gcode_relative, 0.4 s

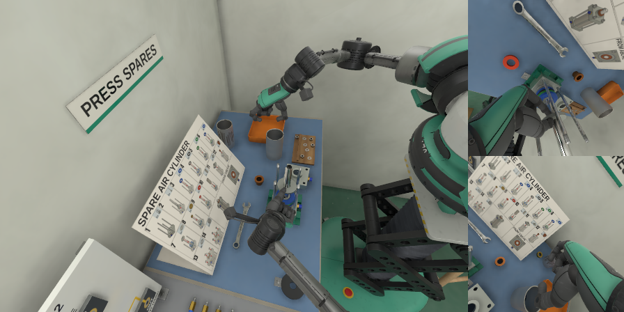R 512 -119 241, 1 -7 -100, 98 20 0, 29, tips 16 17 107, 16 77 108, 7 43 74, -10 40 66, -21 39 60. L 434 85 135, -21 -98 -5, -1 -5 100, 0, tips 15 -36 124, 17 -54 126, 6 -45 62, -10 -43 56, -22 -42 51. Base. Camera 426 465 729, 25 -63 -74, -96 -26 -10

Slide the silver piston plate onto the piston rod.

T1 G91 G1 X56.7 Y-70.7 Z-14.1 A-4.4 B-0.9 C5.5 S28.8
T2 G91 G1 X0.1 Y0.1 Z-31.6
T2 M100 (thumb) -0.3 3.3 0.5
T2 M100 (index) -1.2 -4.6 1.5
